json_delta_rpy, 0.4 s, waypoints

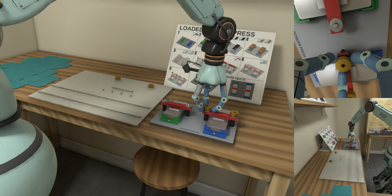R 446 -389 66, 1 0 -100, 77 -64 1, 33, tips 0 -24 147, 21 12 146, -21 12 147. Base. Camera -289 -496 424, 83 37 -42, 42 -91 3

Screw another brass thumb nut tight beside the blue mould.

{"arm": {"position": {"x": -0.1, "y": -0.2, "z": 0.1}, "rotation": {"roll": -0.3, "pitch": 0.4, "yaw": 50.7}, "thumb": {"thumb_x": 0.0, "thumb_y": 0.7, "thumb_z": 0.0}, "index": {"index_x": 0.1, "index_y": -0.5, "index_z": 0.0}, "middle": {"middle_x": 0.6, "middle_y": -0.3, "middle_z": 0.0}}}
